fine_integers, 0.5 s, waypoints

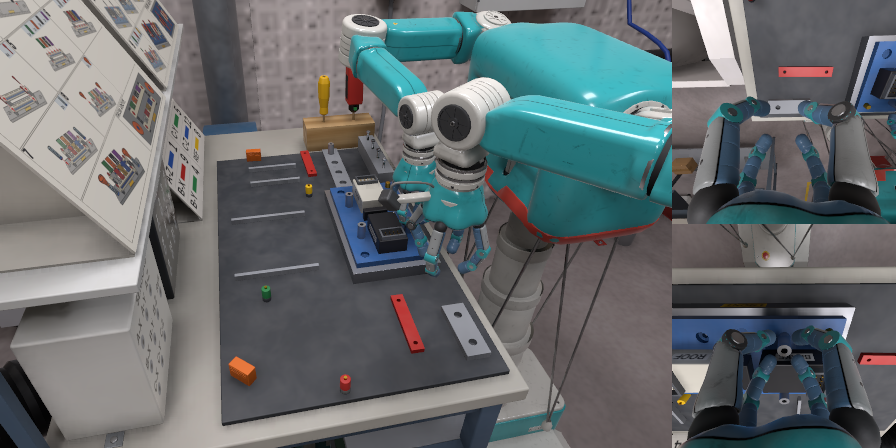R 317 55 86, 0 0 -100, 71 70 0, 28, tips 0 -21 123, 21 0 123, 0 21 122, -21 0 122. L 370 310 199, 0 -1 -100, 69 -72 1, 44, tips 0 29 123, 28 0 123, 0 -28 123, -28 0 123. Base. Camera 625 780 636, -17 -79 -60, -98 21 1
31722,5456,8556,-12111,-28937,24,2831,0,-2096,12278,2061,0,12274,0,2075,12240,-2084,0,12224,36988,30955,19910,29096,11666,-11,4368,0,2888,12292,2834,0,12311,0,-2820,12296,-2824,0,12310,0,0,0

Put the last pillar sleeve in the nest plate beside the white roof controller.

32915,-609,11872,-14409,-27857,6,2976,0,-2205,12281,2114,0,12290,0,2147,12318,-2142,0,12291,36973,30949,19916,29096,11666,-10,4412,0,2863,12360,2869,0,12320,0,-2831,12312,-2836,0,12326,5,0,0
